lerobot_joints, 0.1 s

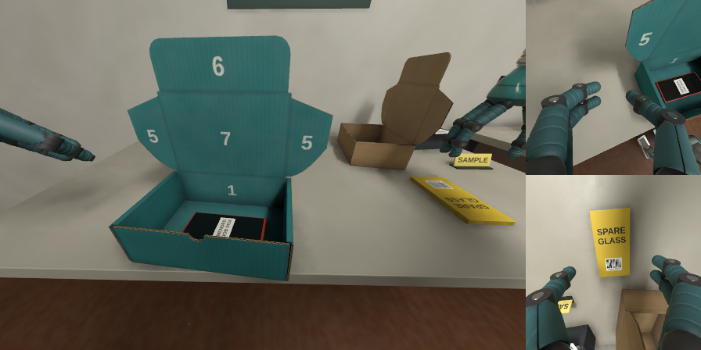R joints 71 69 -59 64 89 -87 -77, 538 -457 925, 0 3 -100, 6 100 3, 108, tips 0 -63 146, 12 62 147, -12 62 147. L joints 15 67 -3 127 62 -66 106, 458 303 955, 61 -28 -74, -43 -90 -1, 35, tips 0 27 146, 12 -26 147, -12 -25 147. Torso joints 481. Base. Head 0 30. Camera 199 0 1061, 87 0 -50, 0 -100 0
{"right_j1.pos": 70.9, "right_j2.pos": 69.2, "right_j3.pos": -58.7, "right_j4.pos": 64.0, "right_j5.pos": 89.5, "right_j6.pos": -87.5, "right_j7.pos": -76.7, "right_grip.pos": 86, "right_thumb_x.pos": 0.0, "right_thumb_y.pos": -63.4, "right_thumb_z.pos": 145.6, "right_index_x.pos": 11.5, "right_index_y.pos": 61.7, "right_index_z.pos": 146.8, "right_middle_x.pos": -11.5, "right_middle_y.pos": 61.9, "right_middle_z.pos": 146.8, "left_j1.pos": 15.5, "left_j2.pos": 67.3, "left_j3.pos": -3.0, "left_j4.pos": 126.6, "left_j5.pos": 62.1, "left_j6.pos": -65.7, "left_j7.pos": 106.1, "left_grip.pos": 28, "left_thumb_x.pos": 0.0, "left_thumb_y.pos": 26.5, "left_thumb_z.pos": 145.6, "left_index_x.pos": 11.5, "left_index_y.pos": -25.6, "left_index_z.pos": 146.7, "left_middle_x.pos": -11.5, "left_middle_y.pos": -25.5, "left_middle_z.pos": 146.5, "t1.pos": 481.3, "forward.pos": 0.0, "left.pos": 0.0, "turn_left.pos": 0.0, "pan.pos": -0.1, "tilt.pos": 30.1}

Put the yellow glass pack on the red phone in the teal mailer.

{"right_j1.pos": 70.4, "right_j2.pos": 69.1, "right_j3.pos": -58.8, "right_j4.pos": 64.1, "right_j5.pos": 89.2, "right_j6.pos": -86.9, "right_j7.pos": -76.6, "right_grip.pos": 86, "right_thumb_x.pos": 0.0, "right_thumb_y.pos": -62.7, "right_thumb_z.pos": 145.5, "right_index_x.pos": 11.5, "right_index_y.pos": 62.1, "right_index_z.pos": 146.7, "right_middle_x.pos": -11.5, "right_middle_y.pos": 62.3, "right_middle_z.pos": 146.5, "left_j1.pos": 15.5, "left_j2.pos": 67.3, "left_j3.pos": -3.0, "left_j4.pos": 126.6, "left_j5.pos": 62.1, "left_j6.pos": -65.7, "left_j7.pos": 106.1, "left_grip.pos": 28, "left_thumb_x.pos": 0.0, "left_thumb_y.pos": 26.3, "left_thumb_z.pos": 145.6, "left_index_x.pos": 11.5, "left_index_y.pos": -25.9, "left_index_z.pos": 146.6, "left_middle_x.pos": -11.5, "left_middle_y.pos": -25.6, "left_middle_z.pos": 146.5, "t1.pos": 481.3, "forward.pos": 0.0, "left.pos": 0.1, "turn_left.pos": 0.0, "pan.pos": -0.1, "tilt.pos": 30.1}
